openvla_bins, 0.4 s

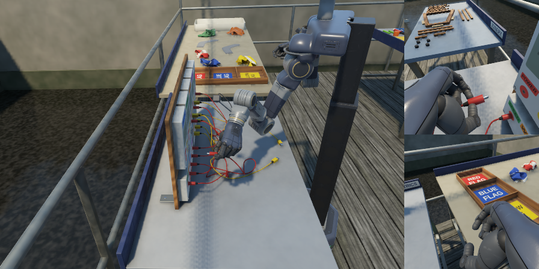R 487 -484 1825, -44 90 8, -69 -39 61, 15, tips 17 26 106, 17 68 108, 6 43 74, -10 40 66, -22 39 60. L 46 80 1020, -49 76 42, -5 -50 86, 1, tips 17 -34 106, 19 -56 108, 7 -45 62, -11 -43 56, -22 -42 51. Base. Camera 809, -3 -85 -53

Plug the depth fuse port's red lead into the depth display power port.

128 128 128 128 128 128 39 128 128 128 128 128 128 128 128 128 128 128 128 128 128 128 97 139 133 128 128 128 0 127 129 129 127 127 129 128 128 128 128 128 128 128 128 128 128 128 128
